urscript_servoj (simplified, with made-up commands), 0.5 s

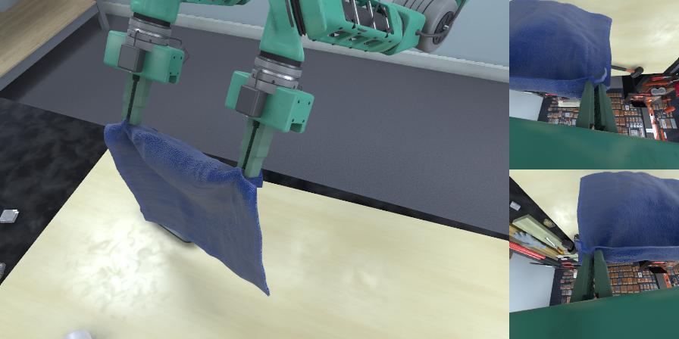R joints -11 20 46 53 143 99 147, 699 -130 524, 60 0 -80, -17 98 -13, 5. L joints -14 28 28 66 139 104 147, 699 100 524, 60 0 -80, 16 98 12, 4. Torso joints 456. Base. Camera 1013 358 993, -53 -41 -74, -55 84 -7
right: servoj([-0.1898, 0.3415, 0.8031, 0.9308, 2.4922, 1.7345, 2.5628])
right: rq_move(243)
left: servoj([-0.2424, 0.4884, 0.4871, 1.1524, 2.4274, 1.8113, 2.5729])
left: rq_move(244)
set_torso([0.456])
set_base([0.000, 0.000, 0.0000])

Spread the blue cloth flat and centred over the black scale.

right: servoj([-0.0034, 0.4597, 0.6850, 0.8578, 2.6359, 1.5593, 2.5328])
right: rq_move(239)
left: servoj([-0.3778, 0.8656, 0.2505, 0.7902, 2.5045, 1.4720, 2.8175])
left: rq_move(255)
set_base([0.000, 0.000, -0.0004])
